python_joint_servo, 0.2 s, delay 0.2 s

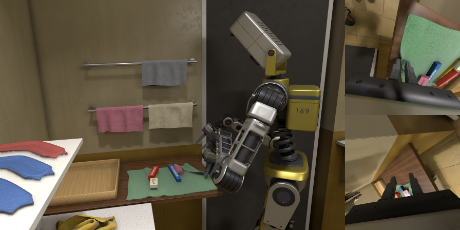R joints -6 5 -23 129 -8 -77 -75, 413 -110 94, 69 11 -71, -70 -11 -70, 34. L joints 21 28 -66 126 11 -104 17, 308 90 28, 33 7 -94, 75 59 31, 13. Torso joints 488. Base. Camera -9 1129 571, 42 -88 -23, -91 -42 -3
right.servo_j([-0.113, 0.096, -0.405, 2.245, -0.147, -1.347, -1.317])
right.gripper.move(0.034)
left.servo_j([0.372, 0.485, -1.154, 2.191, 0.199, -1.815, 0.290])
left.gripper.move(0.013)
torso.move(0.488)
base.move(0.000, 0.000, 0.000)

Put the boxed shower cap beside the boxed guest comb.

left.servo_j([0.387, 0.491, -1.158, 2.225, 0.201, -1.831, 0.272])
left.gripper.move(0.034)
